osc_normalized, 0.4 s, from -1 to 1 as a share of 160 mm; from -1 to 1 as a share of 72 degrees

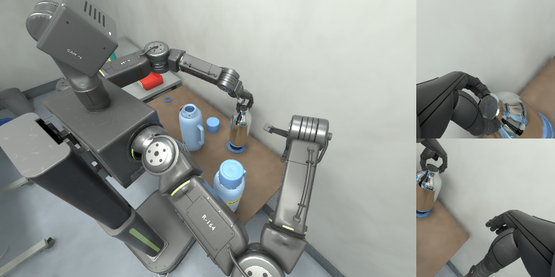R 359 -442 400, 0 0 -100, 100 0 0, 81, tips 13 -10 103, 18 89 104, 3 90 105, -11 90 102, -24 88 86. L 542 -184 290, 0 0 -100, -94 34 0, 41, tips 12 -12 104, 20 -65 105, 6 -66 105, -9 -36 47, -18 -35 43. Base. Camera -64 -447 872, 49 38 -78, 61 -79 0

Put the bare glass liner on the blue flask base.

[0.000, 0.000, 0.000, 0.000, 0.000, 0.000, -1.00, 0.000, 0.000, 0.000, 0.000, 0.000, 0.000, 0.000, 0.000, 0.000, 0.000, 0.000, 0.000, 0.000, 0.000, 0.000, 0.000, 0.003, -0.059, 0.000, 0.000, 0.000, 0.35, 0.000, 0.030, 0.012, 0.002, -0.016, 0.005, -0.005, -0.014, 0.007, 0.000, 0.000, 0.000, 0.000, 0.000, 0.000, 0.000, 0.000, 0.000]
